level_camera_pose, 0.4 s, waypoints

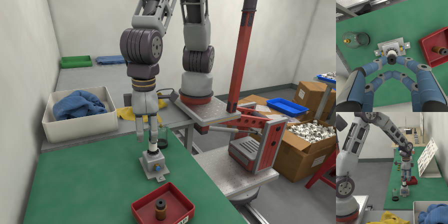R -59 316 465, 0 100 0, 19 0 -98, 16, tips 18 -16 146, 18 16 146, -18 6 142, -18 -6 143. Camera 433, 1 45 89, 100 -1 0
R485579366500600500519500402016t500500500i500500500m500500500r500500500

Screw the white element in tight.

R487579370500600500428500430001t500515494i500480491m500489494r500511494
